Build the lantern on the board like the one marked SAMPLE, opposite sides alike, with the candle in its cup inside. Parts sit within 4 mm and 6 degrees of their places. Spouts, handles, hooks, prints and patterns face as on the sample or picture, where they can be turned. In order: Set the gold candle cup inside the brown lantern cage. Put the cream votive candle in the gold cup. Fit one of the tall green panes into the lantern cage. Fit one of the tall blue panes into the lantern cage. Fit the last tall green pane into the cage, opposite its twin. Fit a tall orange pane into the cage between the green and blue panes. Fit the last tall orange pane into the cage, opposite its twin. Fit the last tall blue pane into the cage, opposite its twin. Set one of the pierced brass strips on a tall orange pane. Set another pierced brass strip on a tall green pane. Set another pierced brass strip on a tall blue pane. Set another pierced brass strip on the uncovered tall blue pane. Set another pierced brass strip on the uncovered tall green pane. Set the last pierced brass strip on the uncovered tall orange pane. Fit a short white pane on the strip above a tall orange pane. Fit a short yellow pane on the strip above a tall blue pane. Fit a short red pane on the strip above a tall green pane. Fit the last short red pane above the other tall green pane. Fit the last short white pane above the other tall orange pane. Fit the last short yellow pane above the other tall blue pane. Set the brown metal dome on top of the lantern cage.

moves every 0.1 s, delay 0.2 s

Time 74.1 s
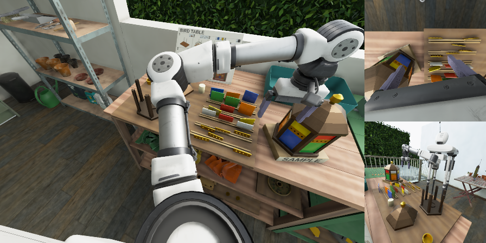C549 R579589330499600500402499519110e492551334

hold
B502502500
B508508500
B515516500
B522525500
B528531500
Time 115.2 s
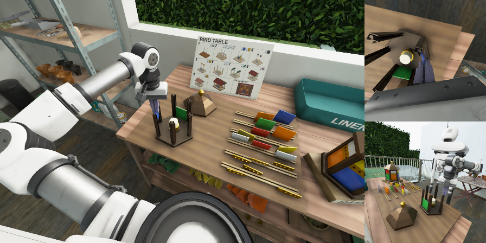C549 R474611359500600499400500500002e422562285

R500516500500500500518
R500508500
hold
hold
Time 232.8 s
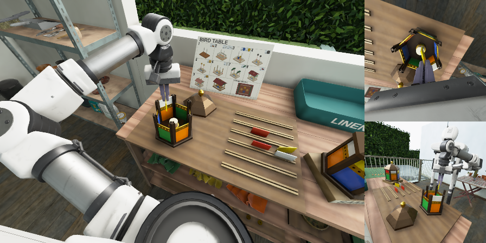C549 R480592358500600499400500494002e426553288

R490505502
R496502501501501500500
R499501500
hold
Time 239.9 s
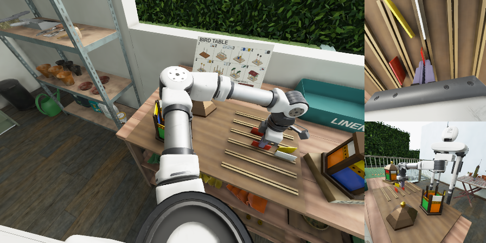C549 R585634333500600500460500409002e496562337

R500493500
R500484501
R498471502
R495460503500501500500
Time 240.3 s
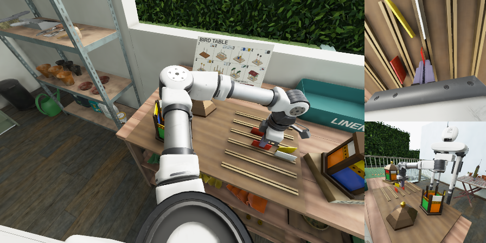C549 R585632333500600500459500409002e496562337

R488455505
R481455509500502500500
R473459513
R467463515499501500500
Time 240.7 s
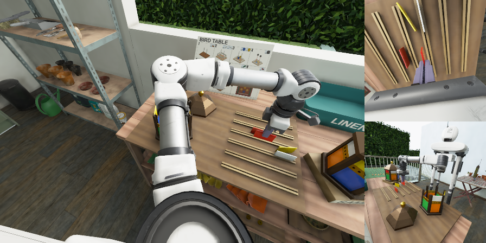C549 R580613335500600500458500409002e490552334

R463469517499501500500
R460475519500502500500
R457480521
R455484522500501501500
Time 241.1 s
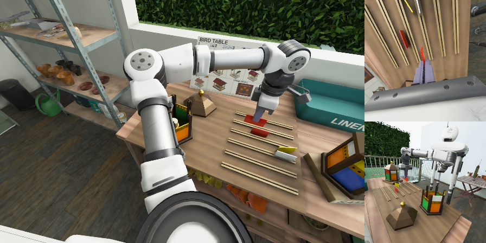C549 R565599343500600500456500410002e475548329

R454488522500501501500
R454490522
R453492522500501501500
R453494522500502500500
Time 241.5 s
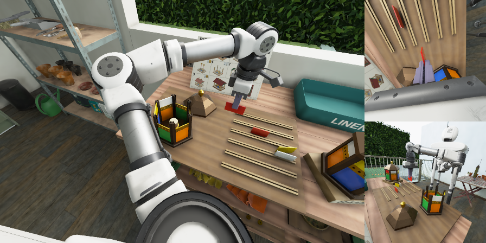C549 R545593352500600500455500411002e461548322

R453496522500502500500
R453498523
R453499523500501501500
R453500522
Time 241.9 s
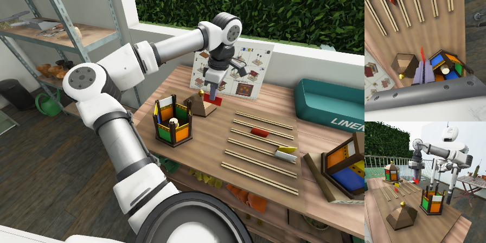C549 R525591362500600499452500412002e450551316

R454501522500501501500
R456502521500502501500
R468505515
R482508508
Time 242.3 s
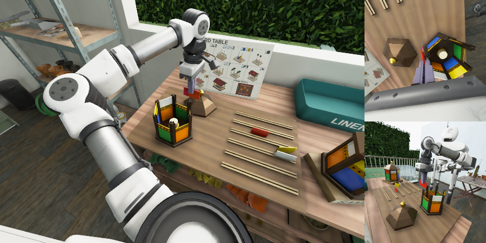C549 R506592371500600499451499413002e443553311

R492506504501500500500
R497502502
R499500501
hold
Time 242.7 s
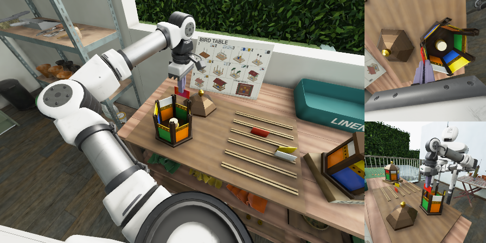C549 R501594374500600500450499413002e441555309

hold
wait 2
R500504500
R500507500
R499508500
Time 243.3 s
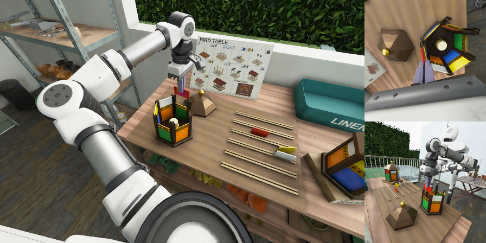C549 R501594374500600500450500413002e441555309

R499508500
R500511500
R500514500
R500519500
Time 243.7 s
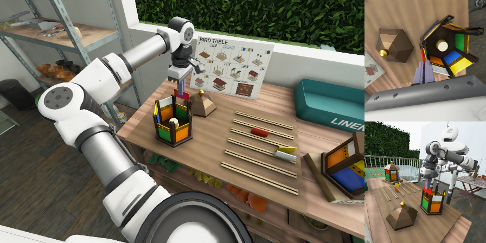C549 R501598374500600500450500413002e440557309

R500521500
R500518500
R500511500500500500518
R500505500
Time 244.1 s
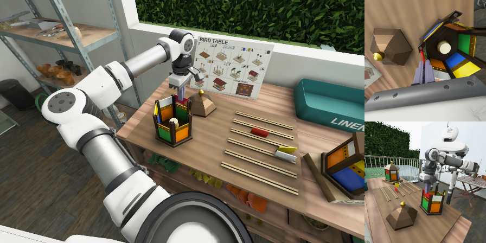C549 R501606374500600500450499413002e439560309

hold
hold
hold
hold
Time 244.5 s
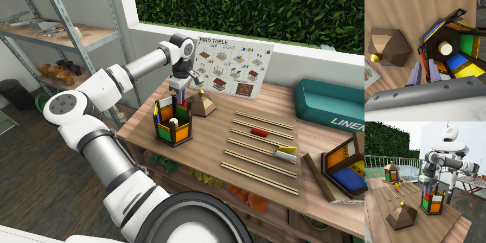C549 R501608374500600500450500413020e439562310

hold
R500491500
R502482499
R516475496
R531474493500499500500
R544481490500498500500
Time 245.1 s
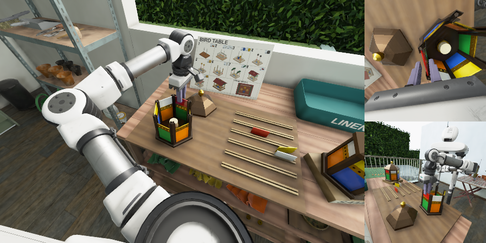C549 R501603374500600500450500413020e440558310

R551489487
R555495486500499500500
R555497487500499500500
R555500487499498499500
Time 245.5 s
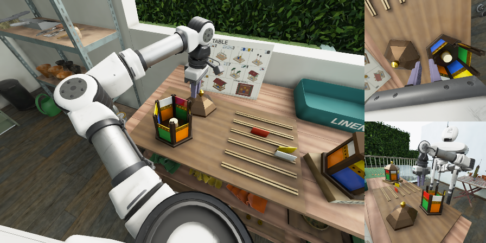C549 R518596370499600500452500412020e448554315

R555502487
R555504487500499500500
R554505487501499500500
R554508486
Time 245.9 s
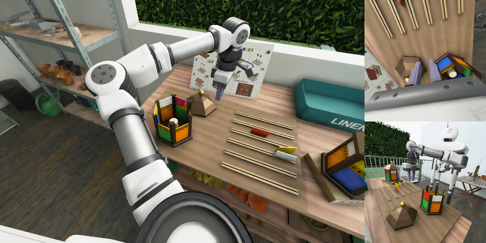C549 R544596363500600499454499411020e466551326

R553511487500499499500
R552515487500498499500
R551519488
R548526488500499500500
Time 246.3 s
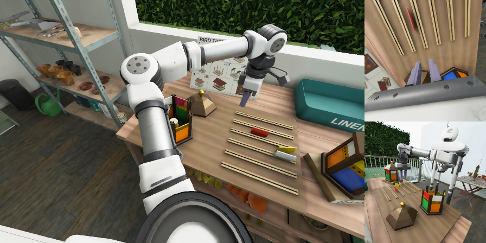C549 R564599358499600500455499411020e479551331

R543533489500499500500
R533541492
R523545495500499499500
R512538497
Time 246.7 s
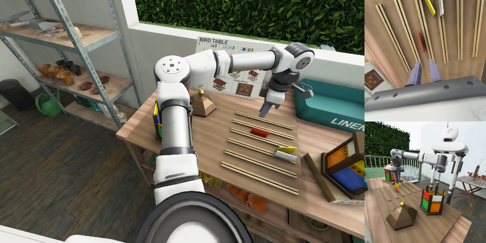C549 R587612352499600499457499410020e499557336

R504527499500499500500
R500515500
R500506500
hold
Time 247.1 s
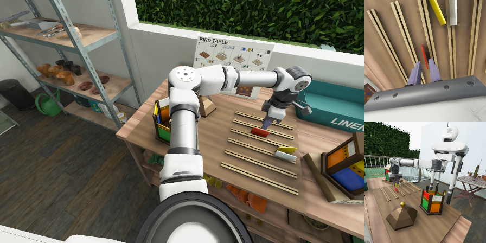C549 R591626351499600499458499409020e502563338

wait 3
R500500500
hold
hold
R500508500
R499516500
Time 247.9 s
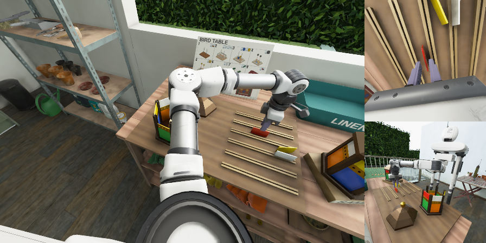C549 R591627351499600499458499409020e502564338

R499518500
R500514500
R500508500
R500503500501500500500
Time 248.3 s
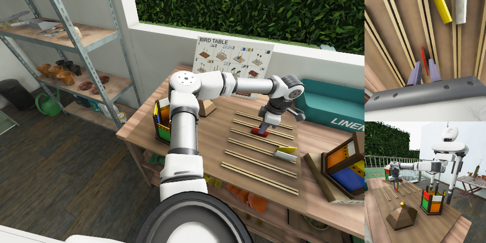C549 R591634351499600499459499409020e502567338

hold
R500500500500500500480
hold
hold
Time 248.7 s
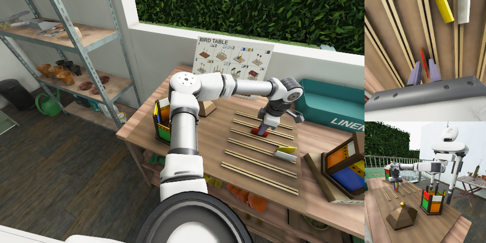C549 R591635351499600500459499409020e502567338

hold
hold
hold
R500498500
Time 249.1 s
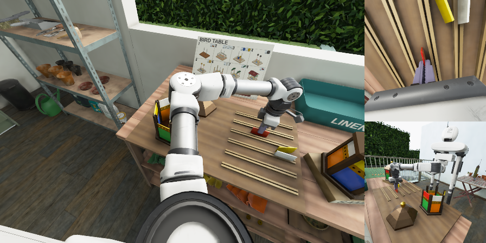C549 R591635351499600499459499409002e502567338

R500492500
R500483500
R497470500
R493459499500501500500
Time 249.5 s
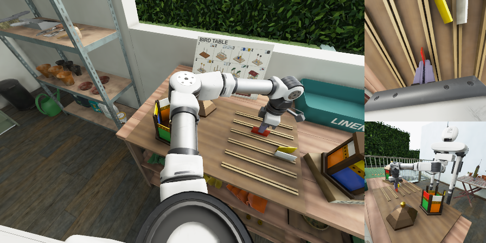C549 R591631351499600500458499409002e502565338

R486454499
R478454498500501500500
R469458497
R462463496499501500500
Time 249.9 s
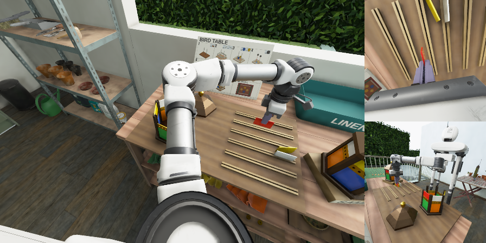C549 R585613351500600500457500410002e496556336

R457470497499501500500
R454476497e459492487
R451480496500501501500e457496485
R449484495500502501500
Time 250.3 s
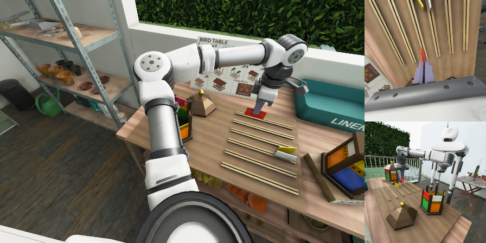C549 R570600349500600500456500410002e484550332

R448488496
R448491496499501500500
R448493496499501500500
R447494496
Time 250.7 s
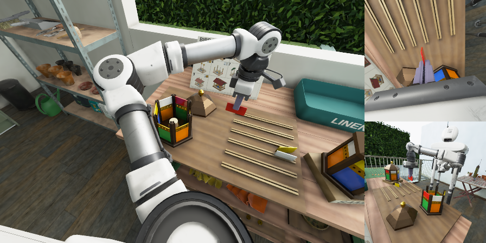C549 R548593348500600500454500411002e465549325

R447496495500501501500
R447498495499502501500
R447499496e464496461
R446500496500501500500e467494458
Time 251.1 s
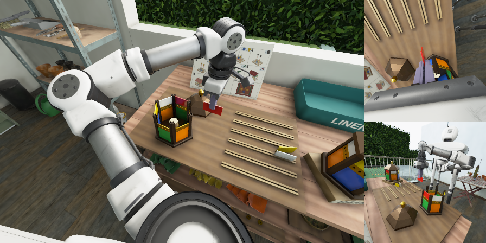C549 R525591346500600500453500412002e446551313

R446500495e469503460
R447500496500501500500e473501459
R447501497e478495457
R450502496500501501500e481500461
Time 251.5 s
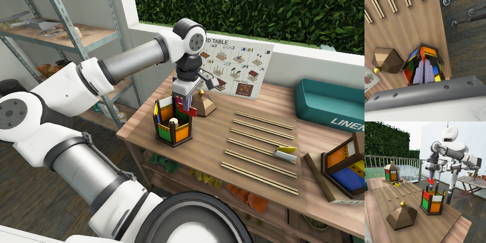C549 R500591344500600500451500413002e428552292

R464505497
R479508499
R490506499
R496503499
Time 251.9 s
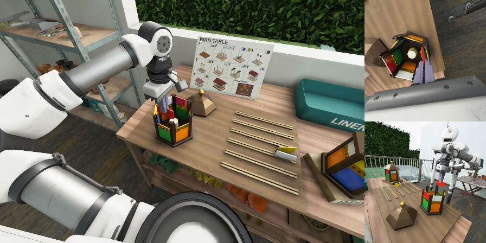C549 R484593343500600500450500413002e422554280

hold
hold
R500500501
hold
hold
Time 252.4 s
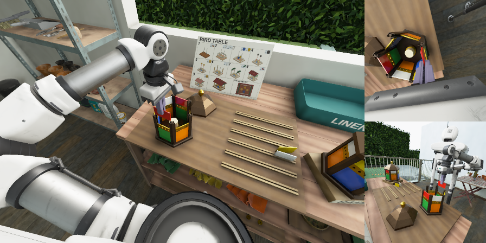C549 R483594343499600500450499413002e422554279

hold
R500503500
R499507500
R499509500
R500509500
R500510500
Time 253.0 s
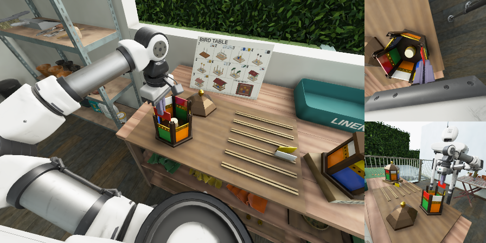C549 R482595343499600500450499413002e422555279

R500512500
R500518500
R500522500
R500518500
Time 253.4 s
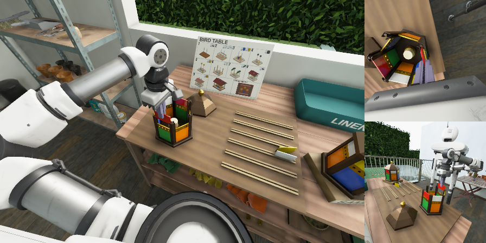C549 R482601343499600500450499413002e421558279

R499512500500500500518
hold
hold
hold
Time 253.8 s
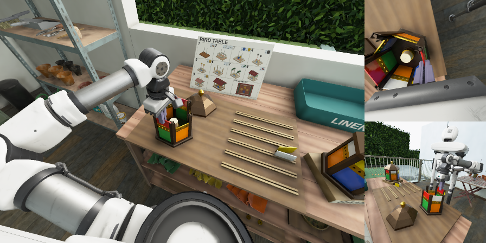C549 R482608343499600500450499413002e420561279

hold
hold
hold
hold
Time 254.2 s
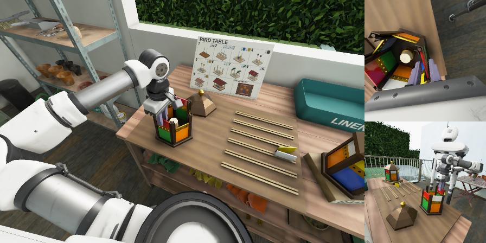C549 R482608343499600500450499413020e420561279

R501492500
R503484500
R515477498
R529475495
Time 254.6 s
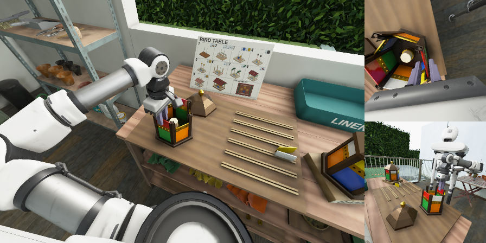C549 R483604343499600500450500413020e421559279

R542480493500499500500
R549488491
R553494491500499500500
R554497491
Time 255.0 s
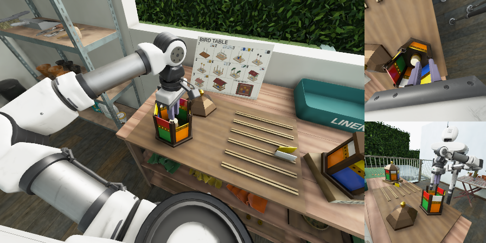C549 R499596340499600500451500413020e427552288

R554498491500499499500
R553499490500499499500e530483530
R554500490500499499500e533493535
R554500490499499499500e536503539
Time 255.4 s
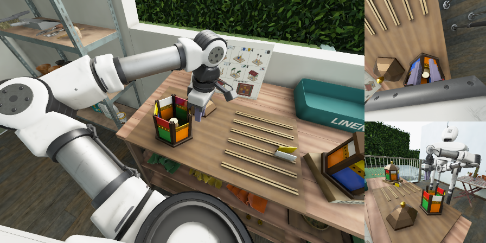C549 R522595336499600500453500412020e439545302

R554501491499499499500e540500536
R553502491500498500500e543502535
R553502490e546507534
R553504490e548503529
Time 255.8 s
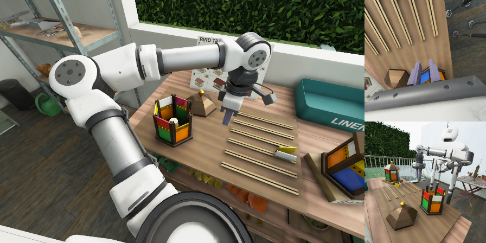C549 R544595332499600499455499411020e456545318

R553506491500499499500
R553507491
R552509491500499499500e551506518
R552511491501499500500e552517519
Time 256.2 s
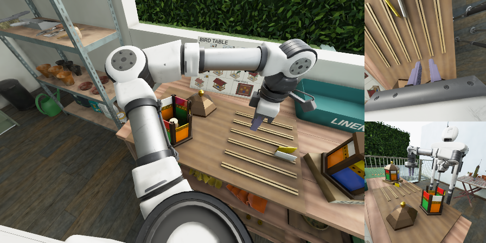C549 R567598327499600499456499410020e477545328

R551515491501499500500
R549519491500499500500
R546525492500499499500
R542531493500499499500
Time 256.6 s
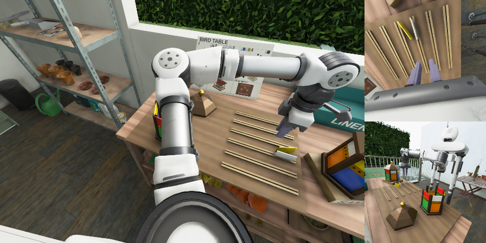C549 R589604323499600500457499410020e500550334

R533539495501499499500
R523543496501499499500
R512536498
R504526500
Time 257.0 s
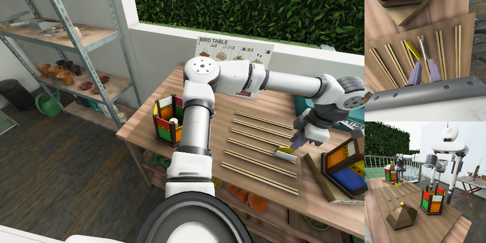C549 R604620320499600500459500409020e515557336

R501514500
R500506500500500500500
hold
hold
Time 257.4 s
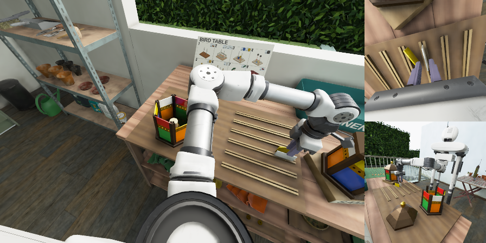C549 R605627320500600500459500409020e517561336

hold
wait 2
R500508500
R500516500
R500518500
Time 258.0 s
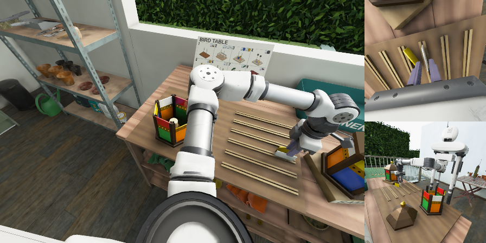C549 R605628320500600500459500409020e517561336

R500514500
R500508500
hold
hold
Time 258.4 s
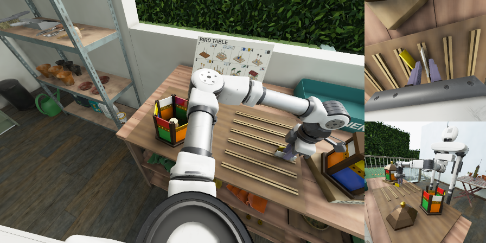C549 R605634320499600500459500409020e517564337

R500500500500500500480
hold
hold
hold
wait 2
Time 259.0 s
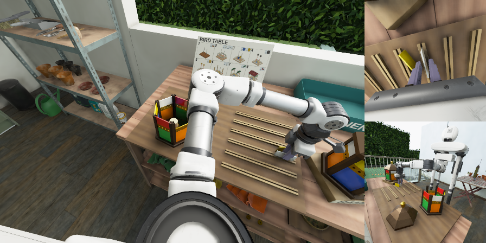C549 R605634320499600500459500409005e517564337

R500499500
R500492500
R499483500500499500500
R497471501500495500500
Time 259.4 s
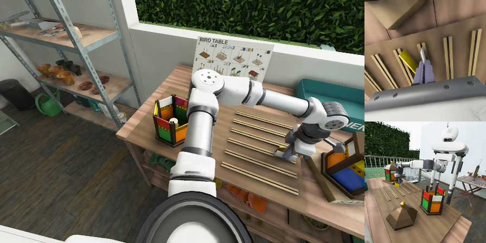C549 R605633320500600500459500409002e517564337

R494460501500492500500
R487454502499490500500
R479454504499489500500
R470458506500489500500
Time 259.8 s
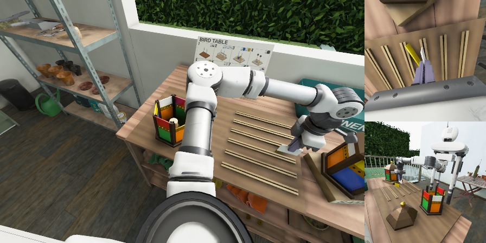C549 R602618321500600500469500405002e513555336

R464464507500489501500
R459470509499489501500
R455475510499489500500
R452480510500488500500
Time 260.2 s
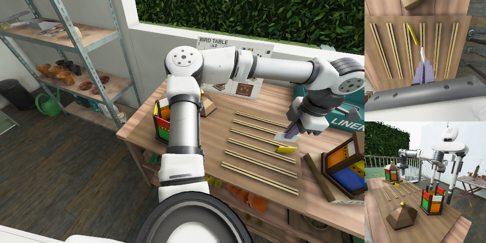C549 R587602324500600500485500401002e497546333

R451484510500488501500
R450487510500489501500
R450490510499489501500e453502484
R449493511500489500500
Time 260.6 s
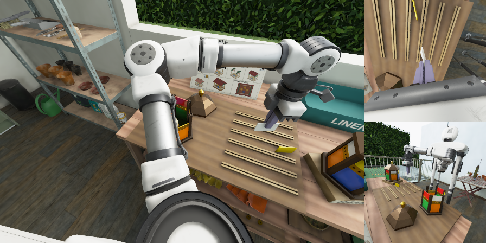C549 R566594328500600500502500400002e476543327

R449495511500489500500
R448496510500489501500
R449497510499489501500
R449499511500489500500
